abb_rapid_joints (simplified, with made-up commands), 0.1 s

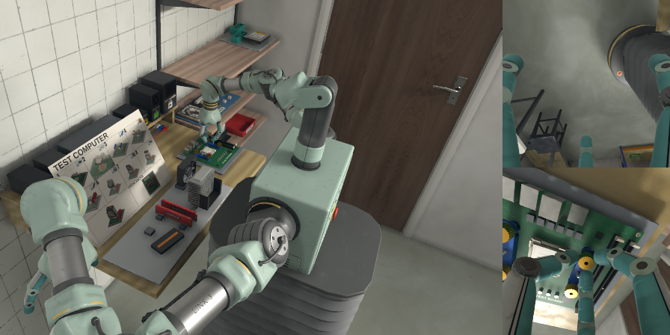R joints 94 55 -123 59 -93 78 -104, 531 -537 53, 0 0 -100, -16 -99 0, 22, tips 0 -19 147, 17 9 147, -16 9 147. L joints 139 81 -114 119 -123 138 -85, 329 427 307, -1 0 -100, 30 -95 0, 142, tips 0 82 147, 71 -41 147, -71 -41 147. Torso joints 370. Base. Camera -89 765 1011, 24 -76 -60, -92 -38 12
T_ROB_R: MoveAbsJ [94.3,55.1,-123.5,58.6,-93.4,78.0,-103.9], v10, fine, tool0;
T_ROB_R: g_MoveTo 21.7;
T_ROB_R: Set_thumb [0.0,-18.7,146.7];
T_ROB_R: Set_index [16.5,9.3,146.5];
T_ROB_R: Set_middle [-16.5,9.4,147.0];
T_ROB_L: MoveAbsJ [139.0,80.7,-113.8,119.1,-123.4,137.9,-85.1], v10, fine, tool0;
T_ROB_L: g_MoveTo 142.1;
T_ROB_L: Set_thumb [0.0,82.0,146.6];
T_ROB_L: Set_index [71.1,-41.1,146.5];
T_ROB_L: Set_middle [-71.1,-41.0,146.5];
Set_torso [369.9];
Set_base [0.0,0.0,0.0];

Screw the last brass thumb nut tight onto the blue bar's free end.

T_ROB_R: MoveAbsJ [94.0,55.0,-123.2,58.2,-93.1,78.1,-141.0], v20, fine, tool0;
T_ROB_R: Set_thumb [0.0,-18.8,146.7];
T_ROB_R: Set_index [16.2,9.3,146.5];
T_ROB_R: Set_middle [-16.5,10.3,147.1];
Set_base [0.2,0.1,0.0];
